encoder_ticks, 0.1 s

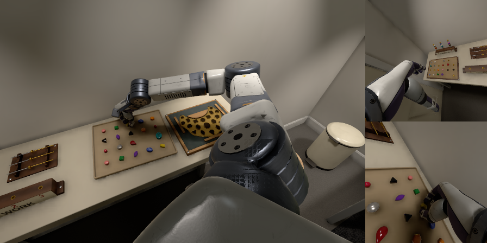R joints 50 71 -65 102 51 -48 42, 560 -393 20, 1 0 -100, 100 -3 1, 10, tips 15 28 124, 15 64 125, 6 43 74, -10 40 66, -22 39 60. L joints 99 52 -62 100 74 -98 43, 567 262 378, 0 0 -100, -100 0 0, 96, tips 15 12 123, 21 -106 124, 4 -106 125, -13 -107 122, -28 -104 102. Torso joints 694. Head -59 46. Camera 90 -68 567, 36 -60 -72, -86 -51 0
2615,2859,1305,3204,2627,1497,2528,10,15,28,124,15,64,125,6,43,74,-10,40,66,-22,39,60,3169,2636,1340,3190,2888,938,2542,96,15,12,123,21,-106,124,4,-106,125,-13,-107,122,-28,-104,102,694,1377,2571

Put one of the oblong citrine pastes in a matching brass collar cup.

2614,2857,1303,3201,2629,1495,2526,4,15,33,124,15,59,125,6,43,74,-10,40,66,-21,39,60,3170,2633,1339,3187,2887,938,2541,96,15,12,123,21,-106,124,4,-106,125,-13,-107,122,-28,-104,102,693,1378,2571
